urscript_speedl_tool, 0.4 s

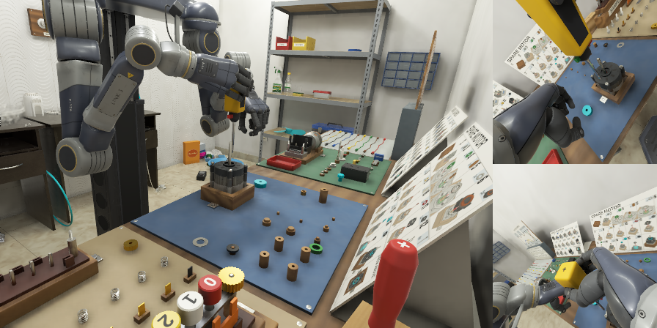R -22 30 733, 37 36 86, 92 0 -40, 36, tips 15 21 124, 20 71 125, 4 72 125, -12 72 122, -28 69 109. L 18 187 831, 0 100 0, -54 0 84, 9, tips 17 -30 106, 18 -65 108, 6 -43 74, -10 -40 66, -21 -39 59. Base. Camera 332, 2 32 95, 100 -6 0

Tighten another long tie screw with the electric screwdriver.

speedl(in_tool([-0.015, -0.025, 0.011, -0.12, 0.00, 0.04]), a=5) # right
rq_move(200) # right
set_thumb([0.000, 0.000, 0.000]) # right
set_index([0.000, 0.000, 0.000]) # right
set_middle([0.000, 0.000, 0.000]) # right
set_ring([0.000, 0.000, 0.000]) # right
set_little([0.000, 0.000, 0.000]) # right
speedl(in_tool([-0.004, 0.000, 0.005, 0.00, 0.00, 0.02]), a=5) # left
rq_move(231) # left
set_thumb([0.000, 0.000, 0.000]) # left
set_index([0.000, 0.000, 0.000]) # left
set_middle([0.000, 0.000, 0.000]) # left
set_ring([0.000, 0.000, 0.000]) # left
set_little([0.000, 0.000, 0.000]) # left
set_base([0.000, 0.000, 0.000])
